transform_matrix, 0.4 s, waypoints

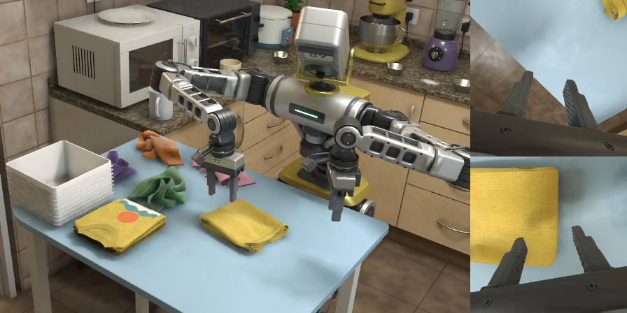R 393 -69 75, 0 7 -100, 10 -99 -7, 58. L 360 248 142, 0 0 -100, -79 -62 0, 40. Base. Camera 1507 774 906, -72 -52 -46, -61 79 6
right matrix: 0.995 0.095 -0.002 0.393 0.095 -0.993 0.074 -0.069 0.005 -0.073 -0.997 0.075; gripper: 0.058
left matrix: 0.615 -0.788 0.001 0.360 -0.788 -0.615 -0.004 0.248 0.004 0.002 -1.000 0.142; gripper: 0.040
base: 0.000 0.000 0.000

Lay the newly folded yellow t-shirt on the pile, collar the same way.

right matrix: 0.995 -0.104 0.006 0.401 -0.104 -0.989 0.103 -0.069 -0.005 -0.103 -0.995 0.058
left matrix: 0.526 -0.851 -0.006 0.347 -0.851 -0.526 -0.002 0.256 -0.002 0.006 -1.000 0.143
